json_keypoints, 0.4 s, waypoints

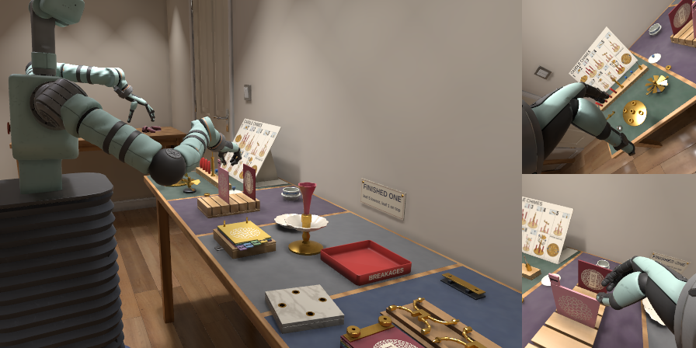R 559 -85 994, 16 56 -82, 99 -14 10, 13, tips 13 27 104, 17 52 105, 4 52 105. L 379 414 1104, 0 0 -100, -100 0 0, 81, tips 13 10 103, 18 -89 104, 3 -90 105. Base. Camera -22 -1409 1289, 46 86 -23, 88 -47 0
{"right": {"points": [540.4, -151.7, 1092.2, 543.3, -82.6, 992.8, 575.6, -87.1, 996.0], "thumb": [12.8, 26.6, 104.0], "index": [17.4, 52.1, 105.1], "middle": [3.8, 51.7, 105.1]}, "left": {"points": [378.6, 414.5, 1224.2, 328.2, 414.5, 1104.2, 428.8, 414.4, 1104.1], "thumb": [12.7, 10.4, 103.3], "index": [17.8, -89.1, 104.3], "middle": [3.4, -89.5, 105.2]}, "base": [0.0, 0.0, 0.000]}

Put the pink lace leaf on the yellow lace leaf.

{"right": {"points": [540.4, -139.2, 1051.6, 544.0, -69.8, 952.3, 576.2, -74.3, 955.8], "thumb": [13.3, 27.1, 103.7], "index": [17.3, 52.0, 105.1]}, "left": {"points": [378.4, 414.5, 1224.2, 328.1, 414.4, 1104.3, 428.7, 414.3, 1104.2]}, "base": [0.0, 0.1, 0.000]}
